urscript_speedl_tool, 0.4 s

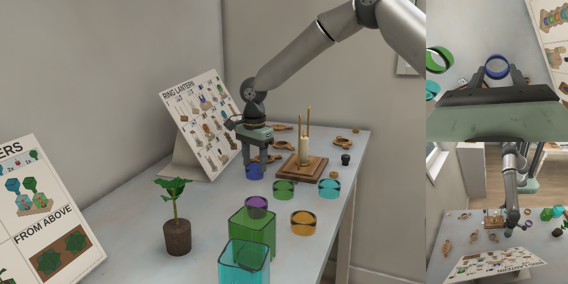R 99 449 1008, 0 100 0, -63 0 77, 57. Base. Camera 489, -2 34 94, 100 6 0

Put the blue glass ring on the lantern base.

speedl(in_tool([-0.035, -0.018, -0.172, 0.00, -0.01, 0.09]), a=5)
rq_move(132)
set_base([0.000, 0.000, 0.000])
